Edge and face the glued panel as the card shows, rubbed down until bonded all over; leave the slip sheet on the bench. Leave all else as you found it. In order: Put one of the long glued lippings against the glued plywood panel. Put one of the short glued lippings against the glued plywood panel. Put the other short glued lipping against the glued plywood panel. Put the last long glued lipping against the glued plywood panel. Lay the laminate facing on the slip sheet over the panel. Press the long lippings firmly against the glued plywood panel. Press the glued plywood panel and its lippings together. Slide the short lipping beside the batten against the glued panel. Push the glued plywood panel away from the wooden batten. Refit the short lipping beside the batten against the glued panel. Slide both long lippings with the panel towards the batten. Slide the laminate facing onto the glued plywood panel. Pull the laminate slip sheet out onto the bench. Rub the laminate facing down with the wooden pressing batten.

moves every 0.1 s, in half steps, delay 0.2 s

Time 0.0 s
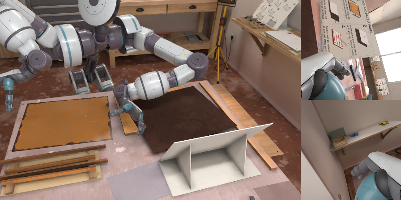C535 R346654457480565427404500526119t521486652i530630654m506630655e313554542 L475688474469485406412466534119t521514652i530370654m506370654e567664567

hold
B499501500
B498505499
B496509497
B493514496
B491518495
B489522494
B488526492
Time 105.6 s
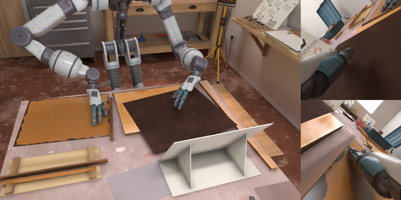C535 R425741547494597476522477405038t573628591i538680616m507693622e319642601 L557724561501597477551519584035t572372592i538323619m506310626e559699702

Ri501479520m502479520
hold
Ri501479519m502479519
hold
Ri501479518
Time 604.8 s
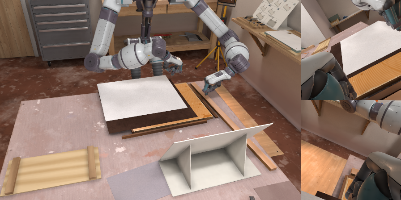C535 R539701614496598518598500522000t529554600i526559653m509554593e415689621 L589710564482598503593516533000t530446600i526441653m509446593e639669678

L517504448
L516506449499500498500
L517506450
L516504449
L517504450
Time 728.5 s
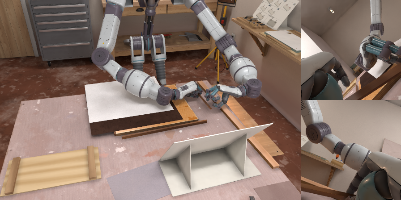C535 R577715577566566537567427511000t521544653i524569655m509555580e431674604 L586706538435571472574567498019t524470633i525414636m509446592e630668657

R502492499 L529490478514494484500
R499488498 L531494472516492480500
R499488498 L531494470517492477500
R499488498500500504500 L531494470518494474500
R499490498500500513500 L531496470518492474500
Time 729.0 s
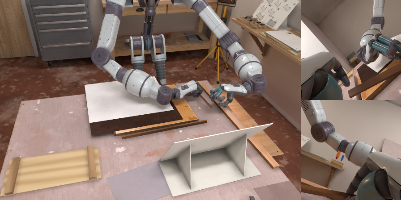C535 R577713576566566537567427511000t521544653i524569655m509555580e430673603 L595704532449583479584554510019t524470633i525414636m509446592e634659651

R496492497500500521500e488454461 L530494468519492476500
R496496497500498525500 L533496469517492477500
R495498496500498530500 L533496469516492475500
R496498497499498532500 L530498471516492475500
R497498495499498532500 L527496470517494477500
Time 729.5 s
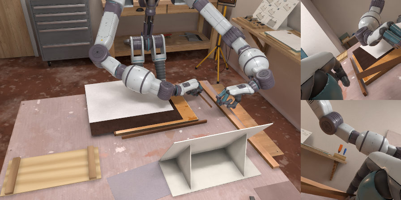C535 R576712576554576537578439512000t521544653i524569655m509555580e428661593 L604704525467594491591534523019t524470633i525414636m509446592e634648640

R495498496500496530500e516428449 L524496476515494481500
R495500496500498530500 L516496483509496486500
R497498495499498532500 L511498492504498491500
R499498498499498532500 L505498497
R498498496499498532500
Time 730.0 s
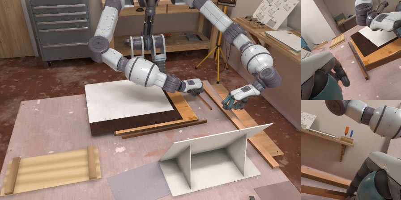C535 R574713575526589538593467514000t521544653i524569655m509555580e433643580 L610704520484599502594515531019t524470633i525414636m509446592e631640631

R498502496499496532500
R497502495498496530500
R495504496498498526500e542450477
R494508494500498521500
R494514492500496513500
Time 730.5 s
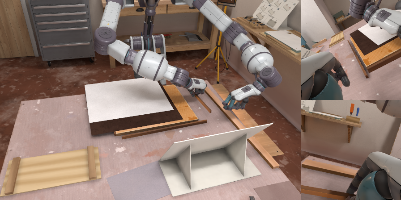C535 R572714574502593537598492516000t521544653i524569655m509555580e444629573 L611704519484599502594514531019t524470633i525414636m509446592e631640631

R491522496499496507500
R490524494499496503500
R491518491
R494514494500498500500 L500500500
R498508496
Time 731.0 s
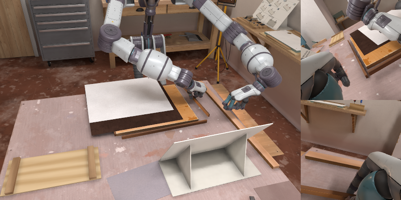C535 R569719572492593537598500519000t521544653i524569655m509555580e447629573 L611704519484599502594514531019t524470633i525414636m509446592e631640631

hold
hold
hold
R498502501499498498500
R496502500
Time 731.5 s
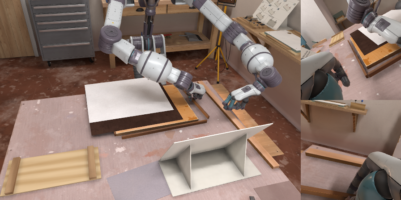C535 R569720572492593537598500520000t521544653i524569655m509555580e448630573 L611704519484599502594514531019t524470633i525414636m509446592e631640631

R494504501500496500500
R495504498500494500500
R496506500500494500500
R496504500500496500500
R496504500501496502500
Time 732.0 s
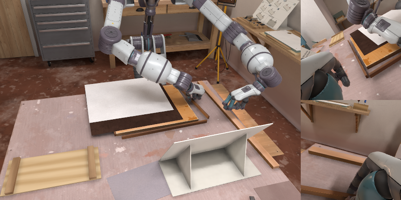C535 R567722572491593536597500524000t521544653i524569655m509555580e448631573 L611704519484599502594514531019t524470633i525414636m509446592e631640631

R496502500
hold
R500500500
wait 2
R500500500
R499500503
R498502505
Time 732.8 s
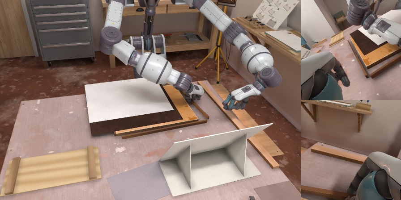C535 R567722572490593537597500526000t521544653i524569655m509555580e448632574 L611704519484599502594514531019t524470633i525414636m509446592e631640631

R498502505t502512496i502489496m500501499
R498502505e496494497
R498502505
R498500505
R497500504
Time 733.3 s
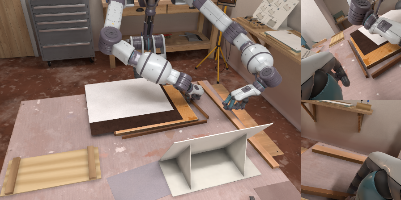C535 R566723573490593536597500526000t521545653i525569655m509556579e447631573 L611704519484599502594514531019t524470633i525414636m509446592e631640631

hold
hold
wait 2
R500502500
R500506500
R501506502
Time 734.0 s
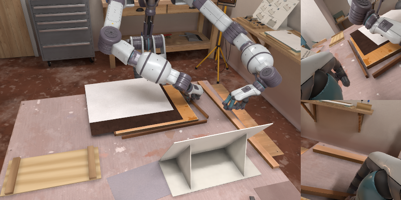C535 R566723574490593537597500526000t521545653i525569655m509556579e447631573 L611704519484599502594514531019t524470633i525414636m509446592e631640631

R500504500
R500500500
hold
hold
hold
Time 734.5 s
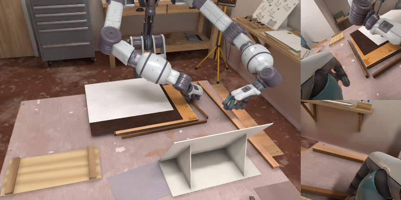C535 R566724574490593537597500526000t521545653i525569655m509556579e447632573 L611704520484599502594514531019t524470633i525414636m509446592e631640631

hold
hold
Rt501507498i501493498
Rt500501500i500499500
Rt500499500i500501500
hold
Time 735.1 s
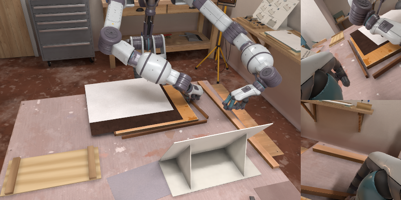C535 R566724574490593537597500526000t521545653i525570655m509556579e447632574 L611704519484599502594514531019t524470633i525414636m509446592e631640631

Rt500499500i500500499
Rt500499500i500501500
Rt500495500i499504500
Rt500494500i499504500
Rt500494500
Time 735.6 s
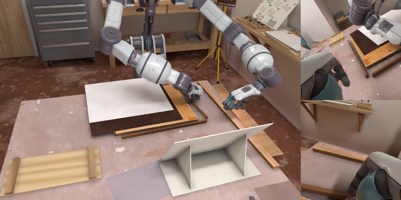C535 R566723574490593537597500526000t521543653i524572655m509556579e447632573 L611704519484599502594514531019t524470633i525414636m509446592e631640631

Ri500501500
hold
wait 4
R498498501
R500496500498500501500
R503494501498500508500
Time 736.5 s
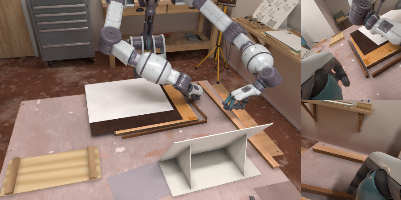C535 R566723574490593537597500526007t521538652i524575655m509556579e447632573 L611704519484599502594514531019t524470633i525414636m509446592e631640631

R505492502493500517500t500500501
R508494502490500528500t500501500i500501500m500500502
R511494503488500538500t500502500m500501505
R514494504486500542500t500502500m500499505e589432484
R513494502484500542500m500498509e595434490
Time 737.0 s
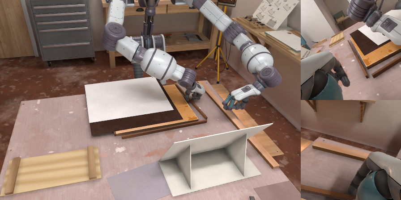C535 R566722574472591531595521525007t521538653i524576655m509556581e457622570 L611703519484599502594514531019t524470633i525414636m509446592e631640631

R513494502485500540500m500499506e595446499
R509496504486500537500m500501505
R505496502489500531500m500500503
R498500501492500520500m500500503
R493500499m500499503
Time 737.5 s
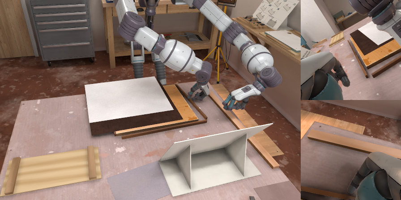C535 R567721574440578520580557519005t521540653i524576655m509555590e480610570 L611704520484599502594514531019t524470633i525414636m509446592e631640631

R488498495499498503500
R486500496
R487500498
R487500498
R486500496
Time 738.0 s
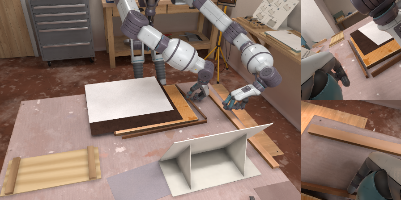C535 R564720574438577518579559519005t521539653i524576655m509554593e480609570 L611704519484599502594514531019t524470633i525414636m509446592e631640631

R487500498
R487500498
R492500498
R495500498
hold
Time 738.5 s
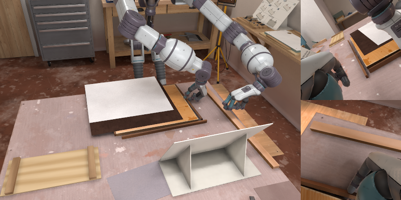C535 R561720573439577518579559519005t521539653i524576655m509554593e477608569 L611704519484599502594514531019t524470633i525414636m509446592e631640631

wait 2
R498502501
Re502494499
R496502502
hold
R498500501
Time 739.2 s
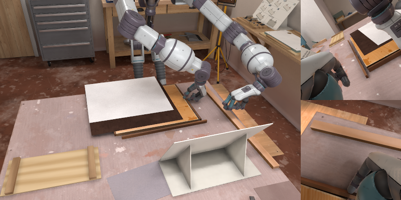C535 R561721573438577518579559519005t521539653i524576655m509554593e477608569 L611704519484599502594514531019t524470633i525414636m509446592e631640631

R498500501
R496500502
hold
hold
hold
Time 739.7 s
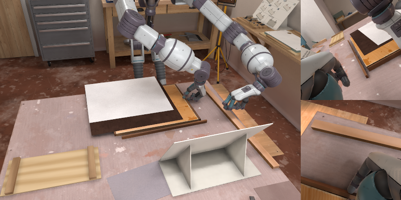C535 R560721573438577518579559519005t521539653i524576655m509554593e476607569 L611704519484599502594514531019t524470633i525414636m509446592e631640631

R500502500
R498502501
hold
R498500501
hold
R498500501
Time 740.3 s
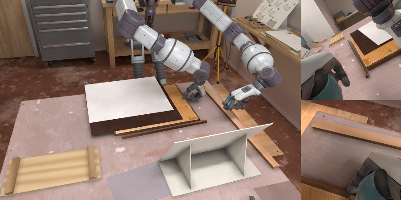C535 R560721574438577518579559519005t521539653i524576655m509554593e476608569 L611704519484599502594514531019t524470633i525414636m509446592e631640631

R498500501
R498500501
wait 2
Ri499500499
R498500501
hold
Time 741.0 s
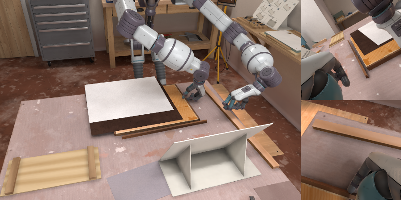C535 R559721574438577518579559519005t521539653i524576655m509554593e476608569 L611704519484599502594514531019t524470633i525414636m509446592e631640631

R497500499
hold
hold
hold
hold
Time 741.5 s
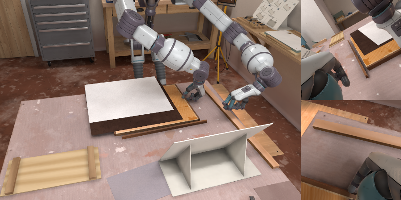C535 R559721574438577518579559519006t521539653i523577655m509554593e475607569 L611704519484599502594514531019t524470633i525414636m509446592e631640631

Ri500499500
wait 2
R496500500
R492500498
R489500497
Ri500498500
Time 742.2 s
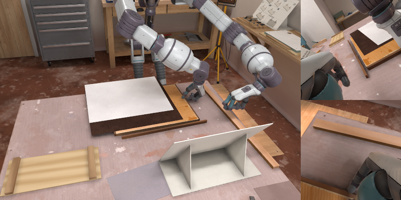C535 R558721574438577518579559519006t521539653i523577655m509554593e475607569 L611704519484599502594514531019t524470633i525414636m509446592e631640631

Ri500497500
Ri500496500
Ri500495499
R492504498
hold
R492502498i500494499
Ri501494499
hold
Ri501493498
hold
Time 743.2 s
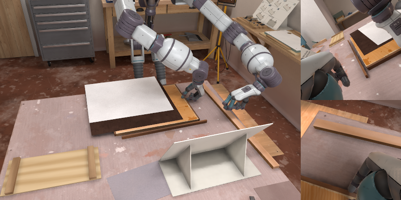C535 R558721574439577519579558519006t521539653i523578655m509554593e474607568 L611704520484599502594514531019t524470633i525414636m509446592e631640631

Ri501492498
Ri501492498
R500500500500500500500
R497502499i501491498
Ri501492498
R500500500499500503500
R505496502
R508484502
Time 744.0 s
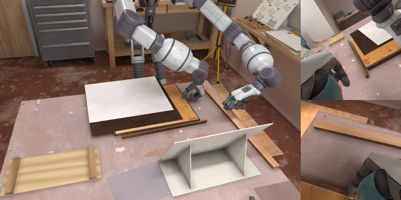C535 R559721574439577518579558519005t521539653i524576655m509554593e475608569 L611704519484599502594514531019t524470633i525414636m509446592e631640631

R507470501
R501458497500502500500i499502500
R493456488502508499500i499506501e480468492
R482462466501518497500
R472472443503530496500i499504501
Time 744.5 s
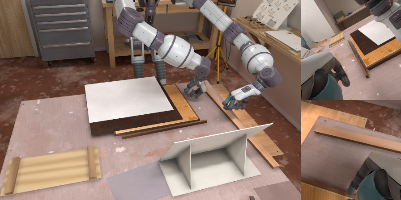C535 R559711572440577521580558516004t521540653i524574654m509554593e473602568 L611704520484599502594514531019t524470633i525414636m509446592e631640631

R460480424504540495500
R453486412503546494500e429498495
R449488409503548494500e431496498
R450490411502548495500e435500501
R450490411502548495500e437504502
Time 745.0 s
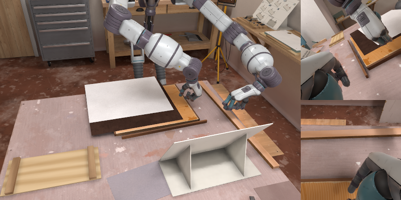C535 R550707554455579542583554488005t521540653i524576655m509554593e456600566 L611704519484599502594514531019t524470633i525414636m509446592e631640631

R450490411502548492500e440504502
R450490411502546492500e446502504
R450492415502546495500
R450500423504548498500
R452504426505548497500
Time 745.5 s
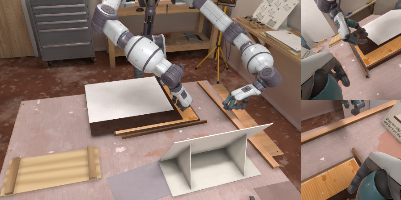C535 R538704530482579559573551454005t521540653i524576655m509554593e441602567 L611704519484599502594514531019t524470633i525414636m509446592e631640631

R452508431506548499500e469506505
R450514436507548501500e475504504
R450514436505548502500
R451514438505548502500
R453514441507546501500
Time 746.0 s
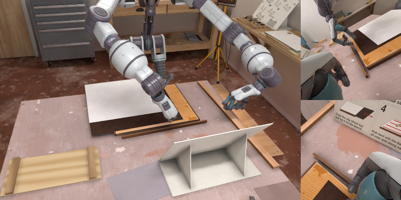C535 R525706510514574565542555428005t521540653i524576655m509554593e434604568 L611704519484599502594514531019t524470633i525414636m509446592e631640631

R456516447507542501500
R469520460503532501500
R482524475500520500500e501508502
R493528490500510500500e507510501
R498528496
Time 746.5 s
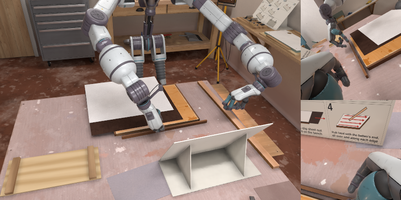C535 R517712498534571562520559421005t521540653i524576655m509554593e431608569 L611704519484599502594514531019t524470633i525414636m509446592e631640631

R501532502
R500526500
R499520498
R500512500
R501506502
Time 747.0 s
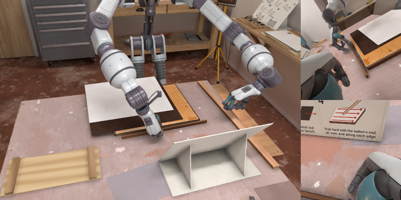C535 R517718498534571561519559421005t521540653i524576655m509554593e434613570 L611704519484599502594514531019t524470633i525414636m509446592e631640631

hold
hold
Li500499500
Lt516492503i500489504m499500507
Lt545471500i500459509m498487539
Lt559447486i506431499m496434562
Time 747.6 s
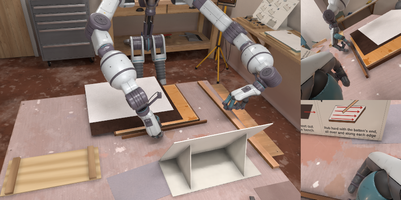C535 R517719498534571561519559421005t521540653i524576655m509554593e434613570 L611704519484599502594514531019t527469634i525412637m509446594e631640631

Lt546431468i509431485m498380535
Lt507429458i510451476m500380492
Lt487450467i508477483
Lt494478480i504495495m501486490
Lt497497498i498514513m500510508
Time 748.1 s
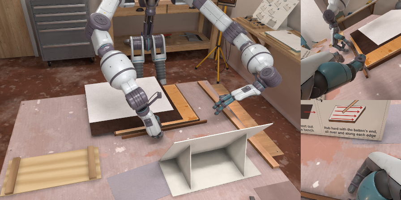C535 R517719498534571561519559421005t521540653i524576655m509554593e434613570 L611704519484599502594514531039t582381597i535326623m506317632e631640631

Lt498518512i489548532m499558526
Lt484536519i488585533m500608500
Lt470550512i494597516m502609460
Lt459550497i499564502m503569442
Lt470534491i501527496
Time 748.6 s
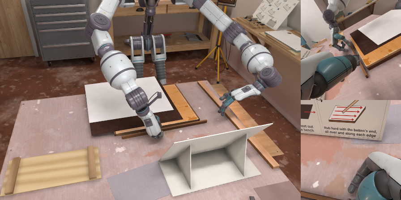C535 R517719498534571561519559421005t521540653i524576655m509554593e434613570 L611704519484599502594514531000t563407609i524408659m506424637e631640631

Lt481521493i500505499
Lt489508496i499497501m500501493
L498502501t489509497i499493501
L489508501i498490501
L479516502t487511498i498493500
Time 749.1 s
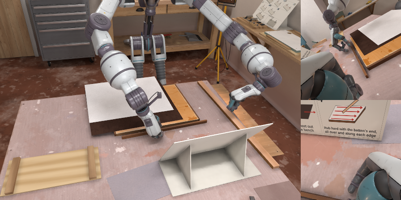C535 R517719498534571561519559421005t521540653i524576655m509554593e434613570 L610704520484599502594514531000t544435606i528454648m508446594e631640631

L462526505t488513497i497485504
L450536508t488513496i496483506
L446540509t494506497i497492502
L445538507t498502498i498497502
L445538507i499498502
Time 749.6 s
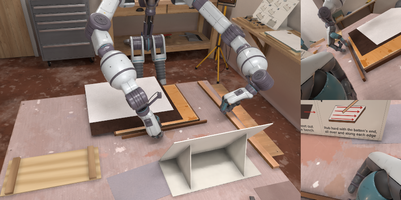C535 R517719498534571561519559421005t521540653i524576655m509554593e434613570 L599712521484599502594514531000t532447603i526440650m508446593e629646633

L446538509t498500498i499499502
L452536508t499499499
L455532506t499499499e490516503
L464524501i500501500
L475516500i499497502
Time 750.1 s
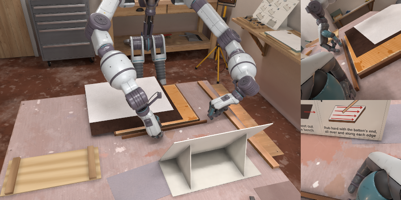C535 R517719498534571561519559421005t521540653i524576655m509554593e434613570 L586721523484599502594514531000t530447601i526438653m508446593e625653635

L483510498t500499499i500502501
L487510498i501504500
L489506497
L492502498i500501500
L493500499
